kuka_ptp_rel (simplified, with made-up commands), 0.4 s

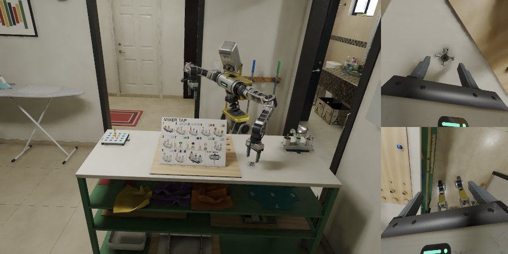R joints 108 13 -86 90 107 -97 79, 404 7 263, 0 0 -100, 0 -100 0, 110. L joints 42 97 -67 63 107 -71 -24, 257 694 56, 0 0 -100, 21 -98 0, 67. Torso joints 443. Base. Camera 1158 1779 927, -35 -83 -44, -93 37 3

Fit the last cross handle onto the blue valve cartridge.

L: PTP_REL {A1 -2.14, A2 -3.52, A3 -2.85, A4 -2.93, A5 1.87, A6 4.78, A7 -0.72}
